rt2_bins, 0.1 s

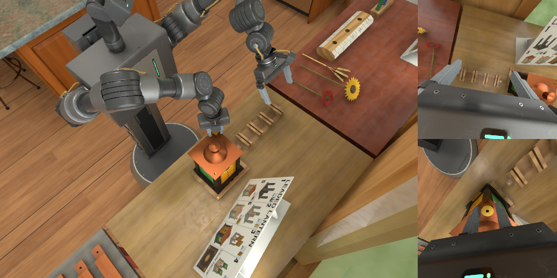R 464 50 197, 0 0 -100, 59 80 0, 35. L 589 261 345, 47 0 -88, -6 -100 -3, 110. Base. Camera 854 -311 1142, -36 30 -88, 75 66 -8

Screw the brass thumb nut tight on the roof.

0 128 128 128 128 128 162 175 128 128 128 128 128 128 1 128 128 128
